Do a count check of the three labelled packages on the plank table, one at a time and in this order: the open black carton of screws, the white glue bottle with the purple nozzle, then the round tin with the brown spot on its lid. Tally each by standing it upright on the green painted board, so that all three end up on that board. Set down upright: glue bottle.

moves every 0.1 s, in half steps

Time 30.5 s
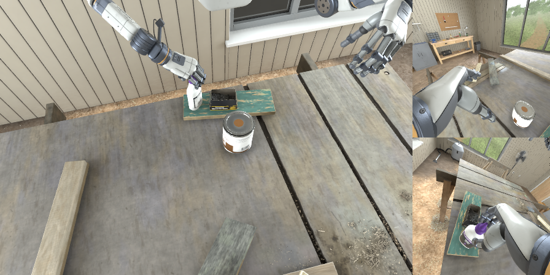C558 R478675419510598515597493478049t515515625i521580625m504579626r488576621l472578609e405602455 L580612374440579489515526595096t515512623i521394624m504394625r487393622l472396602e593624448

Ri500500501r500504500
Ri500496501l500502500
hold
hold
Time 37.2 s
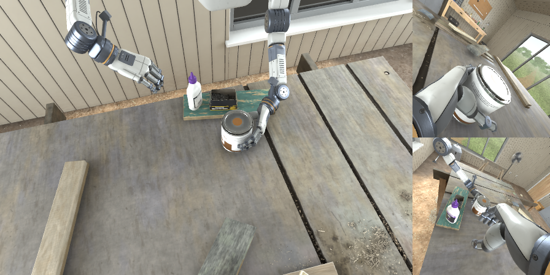C558 R448651395510598515597493478050t515514625i521579626m504579625r488580621l472582609e405598453 L517697379404517478478500597096t515525615i521383616m504393625r488387618l472394601e558653468

Lt500494503i500505503m500505501r500501500
Lt500492503i500506503m500507500l500501501
Lt500492503i500506503m500508500l500498499
Lt500492503i500506503m500508500
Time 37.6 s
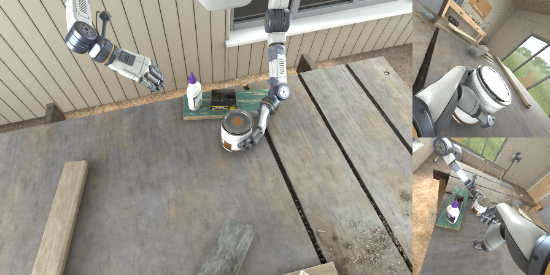C558 R448651395510598515597493478050t515514625i521579626m504579625r488580621l472582609e405598453 L517697379404517478478500597096t515516619i521390620m504396625r488388618l472394601e558653467

Lt500492503i500506503m500508501l499500500
Lt500492503i500505503m500509501l500502501
Lt500492503i500505503m500510501
Lt500490502i500506502m500512500l500499500
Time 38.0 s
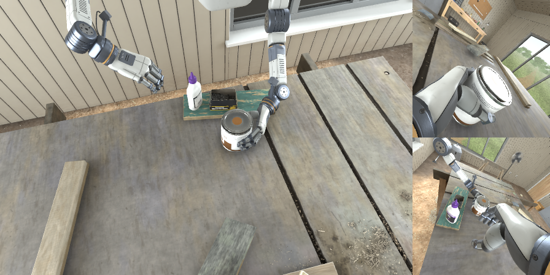C558 R448651395510598515597493478050t515514625i521579626m504579625r488580621l472582609e405598453 L517697379404517478478500597096t515513621i521393623m504398625r488388618l472396602e558653468

Lt500488502i500508502m500513500
Lt500486503i500509503
Lt499486502i500509503m500514500l500502501
Lt499484503r500501500l500502501
